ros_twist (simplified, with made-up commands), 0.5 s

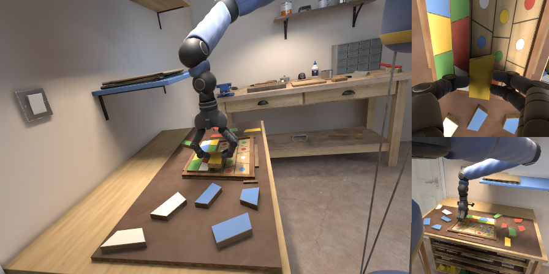R 652 -283 64, 0 0 -100, -95 31 0, 39, tips 0 -31 159, 15 30 161, -15 30 161. Base. Camera 718 419 388, -6 -94 -32, -98 11 -16

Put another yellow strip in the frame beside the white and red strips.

twist: {linear: {x: 0.006, y: 0.005, z: -0.017}, angular: {x: 0.00, y: 0.00, z: 0.00}}
gripper: {position: 0.024}
thumb: {thumb_x: 0.000, thumb_y: 0.000, thumb_z: 0.000}
index: {index_x: 0.000, index_y: 0.000, index_z: 0.000}
middle: {middle_x: 0.000, middle_y: 0.000, middle_z: 0.000}
cmd_vel: {linear: {x: 0.000, y: 0.000}, angular: {z: 0.000}}
